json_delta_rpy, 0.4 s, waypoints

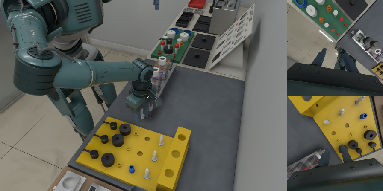R 413 -197 139, 0 0 -100, -29 -96 0, 34. L 239 419 316, 1 1 -100, 47 -89 0, 56. Base. Camera 629 -689 740, -28 68 -68, 92 39 0

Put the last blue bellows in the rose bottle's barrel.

{"right": {"position": {"x": 23.2, "y": -139.0, "z": -63.3}, "rotation": {"roll": -0.2, "pitch": 0.1, "yaw": -3.1}}, "left": {"position": {"x": 0.3, "y": -0.1, "z": 0.1}}}
